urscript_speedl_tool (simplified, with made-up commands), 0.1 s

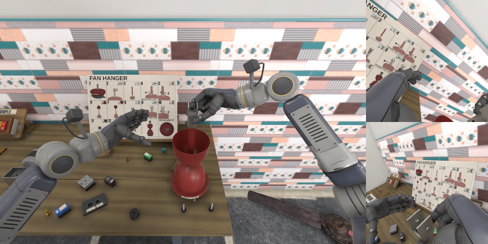R 30 275 406, -73 62 -30, -43 -8 90, 11, tips 15 29 124, 15 67 125, 7 45 63, -10 43 56, -22 41 51. L -103 314 405, 96 21 20, 21 1 -98, 96, tips 15 30 112, 21 -123 113, 4 -124 114, -12 -124 111, -29 -119 90. Base. Head 0 36. Camera 1378, 0 59 81, 100 0 0

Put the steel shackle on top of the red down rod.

right: speedl(in_tool([-0.012, -0.007, 0.015, -0.23, 0.01, 0.28]), a=5)
right: rq_move(255)
right: set_thumb([0.000, 0.000, 0.000])
right: set_index([0.000, 0.000, 0.000])
right: set_middle([0.000, 0.000, 0.000])
right: set_ring([0.000, 0.000, 0.000])
right: set_little([0.000, 0.000, 0.000])
left: speedl(in_tool([0.000, 0.000, 0.000, 0.00, 0.00, 0.00]), a=5)
left: rq_move(0)
left: set_thumb([0.000, 0.000, 0.000])
left: set_index([0.000, 0.000, 0.000])
left: set_middle([0.000, 0.000, 0.000])
left: set_ring([0.000, 0.000, 0.000])
left: set_little([0.000, 0.000, 0.000])
set_base([0.000, 0.000, 0.00])
set_head([0.00, 0.00])
